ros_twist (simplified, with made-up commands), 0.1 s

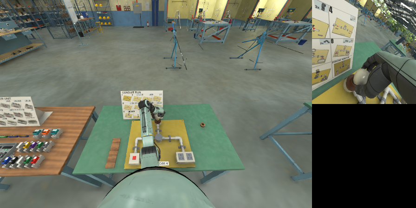R 720 -16 119, 1 0 -100, 46 -89 1, 49, tips 22 21 148, 30 90 150, 8 88 150, -13 52 68. Base. Head 0 45. Camera 111 0 891, 71 0 -71, 0 -100 0

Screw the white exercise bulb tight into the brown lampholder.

twist: {linear: {x: -0.010, y: -0.001, z: 0.000}, angular: {x: 0.00, y: 0.00, z: 0.05}}
gripper: {position: 0.034}
thumb: {thumb_x: -0.013, thumb_y: 0.001, thumb_z: 0.000}
index: {index_x: 0.000, index_y: 0.000, index_z: 0.000}
middle: {middle_x: 0.000, middle_y: 0.000, middle_z: 0.000}
ring: {ring_x: 0.000, ring_y: 0.000, ring_z: 0.000}
cmd_vel: {linear: {x: 0.000, y: 0.000}, angular: {z: 0.00}}
head: {pan: 0.00, tilt: 0.00}
